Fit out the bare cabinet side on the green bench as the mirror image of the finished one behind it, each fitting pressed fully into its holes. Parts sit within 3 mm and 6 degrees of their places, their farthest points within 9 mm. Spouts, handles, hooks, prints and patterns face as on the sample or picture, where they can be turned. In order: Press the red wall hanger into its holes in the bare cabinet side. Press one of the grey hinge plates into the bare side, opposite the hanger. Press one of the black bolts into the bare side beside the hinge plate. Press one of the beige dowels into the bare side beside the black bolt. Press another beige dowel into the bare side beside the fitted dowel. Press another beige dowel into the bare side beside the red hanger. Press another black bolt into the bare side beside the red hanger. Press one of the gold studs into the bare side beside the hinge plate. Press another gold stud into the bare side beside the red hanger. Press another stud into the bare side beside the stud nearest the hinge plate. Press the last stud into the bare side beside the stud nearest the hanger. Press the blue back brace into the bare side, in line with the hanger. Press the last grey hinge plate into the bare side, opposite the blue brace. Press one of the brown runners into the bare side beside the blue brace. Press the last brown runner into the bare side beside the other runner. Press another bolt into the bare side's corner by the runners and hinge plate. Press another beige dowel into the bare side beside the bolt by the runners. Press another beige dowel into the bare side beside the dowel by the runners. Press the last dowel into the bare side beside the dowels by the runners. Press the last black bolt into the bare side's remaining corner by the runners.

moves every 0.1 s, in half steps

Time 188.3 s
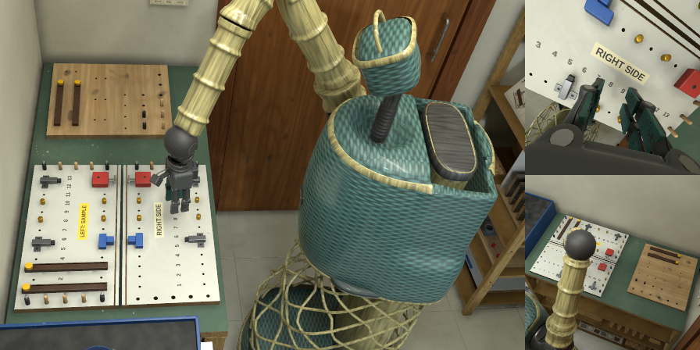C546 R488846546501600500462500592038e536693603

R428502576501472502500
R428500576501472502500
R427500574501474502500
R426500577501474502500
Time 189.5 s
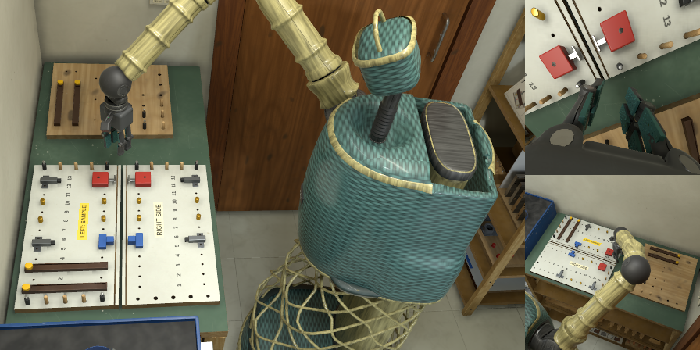C546 R440846597500600500415500552038e521719653

R428500573500474500500
R428498573501472502500e484550541
R428498573501472502500e483550536
R428500573501474502500e481550528
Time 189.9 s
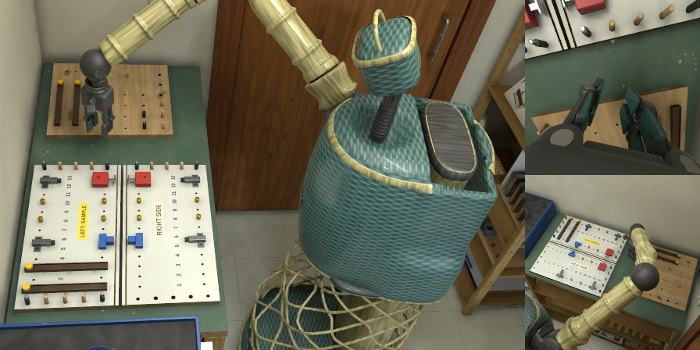C546 R424846613501600500406501533038e517730662

R427500574501474502500
R427500574501474502500
R427500574501472502500
R427500574501472502500
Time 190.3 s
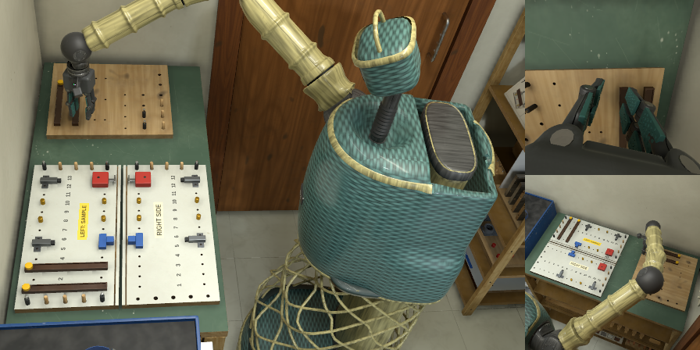C546 R407846630501600500401501513038e512742666

R428500573501474502500
R429500571501474502500
R432502567501474502500e467558493
R441510555501478502500e468558492
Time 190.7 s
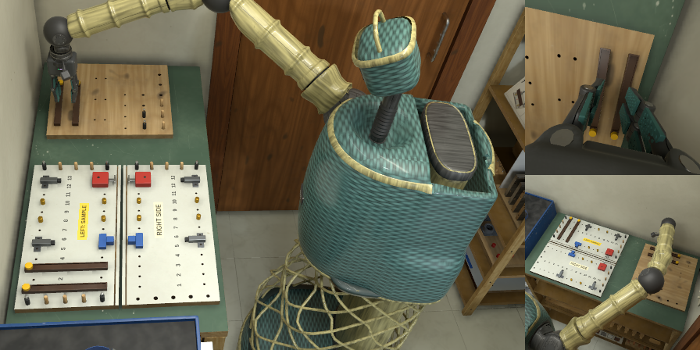C546 R392846646501600500400501493038e505754665

R455522543501484502500
R472526524501490502500
R488524507
R498516496
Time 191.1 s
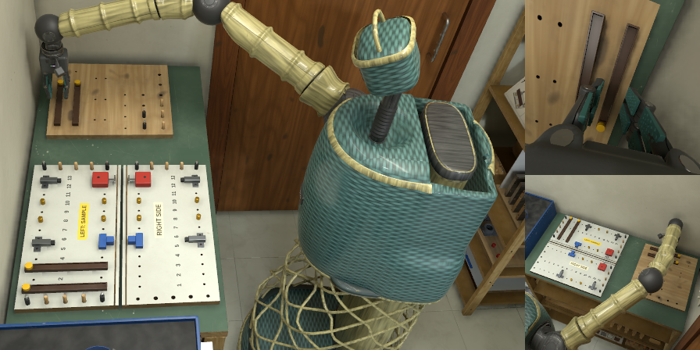C546 R385852653501600500401501485038e501763663

hold
hold
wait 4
R501498497
hold
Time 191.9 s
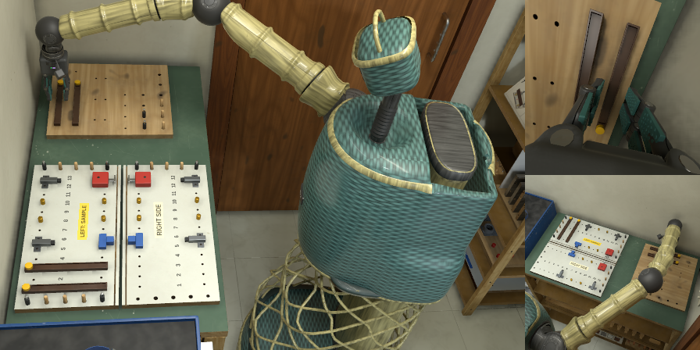C546 R385853653500600500401500485038e501762663

hold
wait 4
R500512500
R501524502
R501528502500502500500
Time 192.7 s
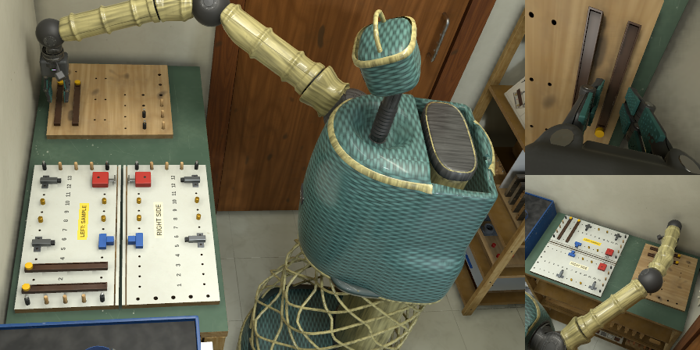C546 R385855653500600500401500485038e500764663

R501524502
R502514499
R501506497
hold
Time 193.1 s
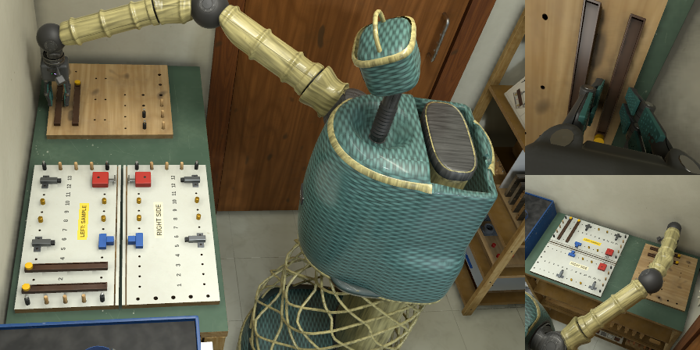C546 R385859653500600500401500486038e500765663

R500500500500500500462
hold
hold
hold
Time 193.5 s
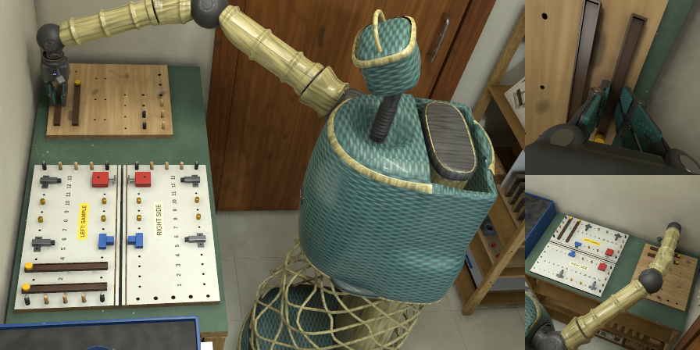C546 R385859653500600500401500486019e500765663

hold
hold
R501486497
R501472497
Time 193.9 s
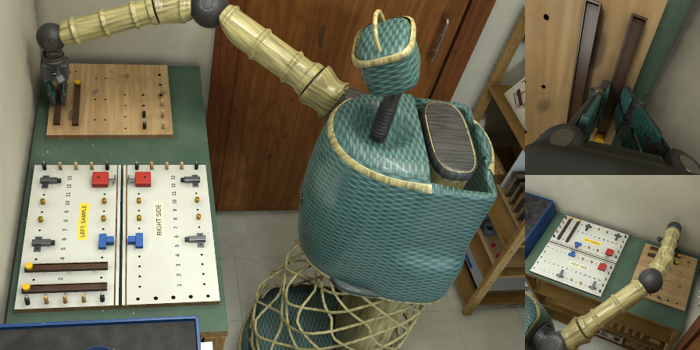C546 R385858653500600500401500485019e500765663

R501454497
R506444494
R521440472500508500500
R540448444500516500500e528444510
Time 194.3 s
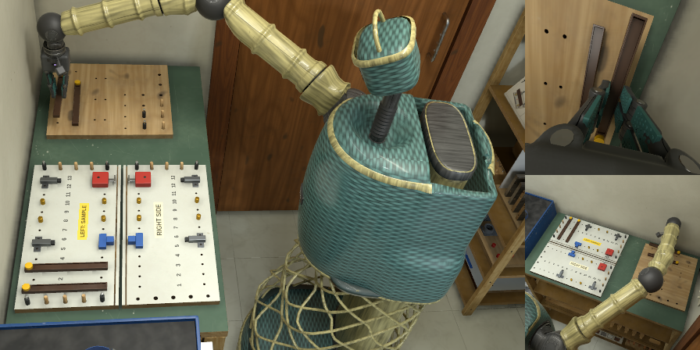C546 R388846649500600500401500490019e503758664

R554464423500522500500e532442508
R560486415499526498500e528446501
R562498414499526498500e521450493
R562500414499526498500e520450487
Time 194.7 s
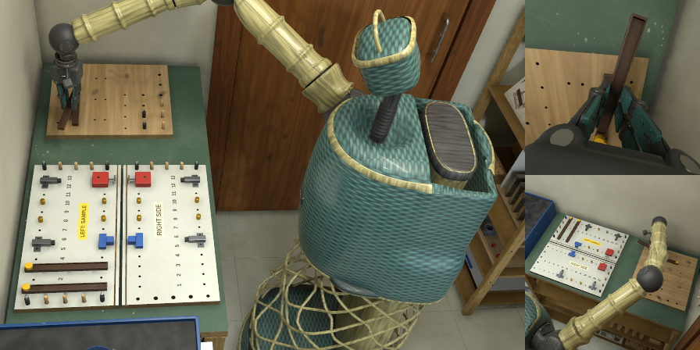C546 R401844631500600500400500509019e509745664

R563500411499526498500e517452481
R561498412500526500500e515454478
R563498411500526500500e513454474
R564500413499526498500e512456468
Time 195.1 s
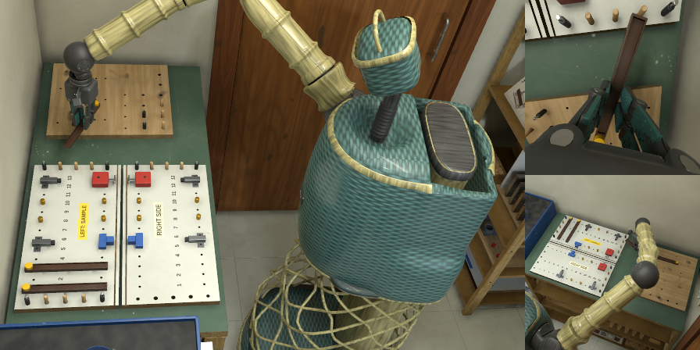C546 R415843612499600500404499528019e513734659

R562500414499526498500e509458463
R561500412499526498500e509458458
R561498412500526500500e509456454
R562498414500526500500
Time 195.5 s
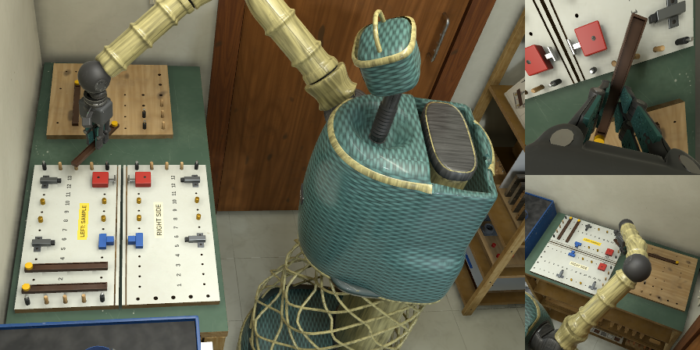C546 R429843593499600500412499547019e515724650

R562498414499526498500
R562500414499526498500
R561500412499526498500
R561498412500524500500e511464437
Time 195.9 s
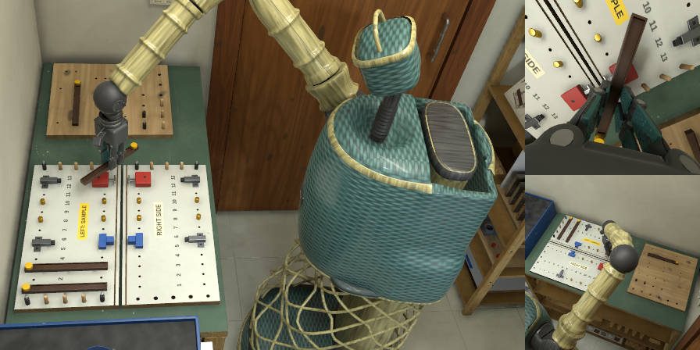C546 R443844574500600500423500564019e518715636

R562498414500524500500
R562500414499526498500
R561500412499526498500
R562500414500526500500
